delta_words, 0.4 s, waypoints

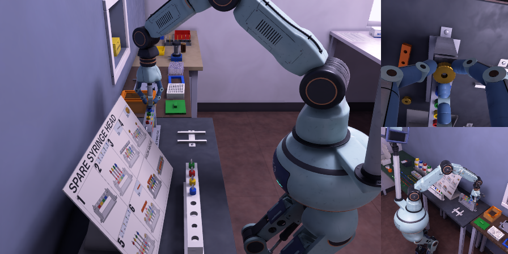R -150 531 1127, 0 100 0, 94 -1 -35, 24, tips 0 -20 146, 17 10 146, -18 10 146. Base. Camera 1452, 1 49 87, 100 -1 0

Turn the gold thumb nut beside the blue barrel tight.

R up 2 ccw 2 open 2t500498500i502501500m498501500 B500500500
